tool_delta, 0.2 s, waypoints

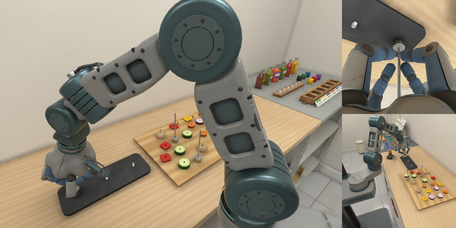R -283 441 370, -33 93 14, -89 -26 -37, 20, tips 0 -21 155, 17 0 152, 0 17 153, -23 0 156. Base. Camera 516, 0 52 86, 100 1 0

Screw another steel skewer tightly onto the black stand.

R488514457513513502511t500495502i508500504m500508503r496500501 B500500500
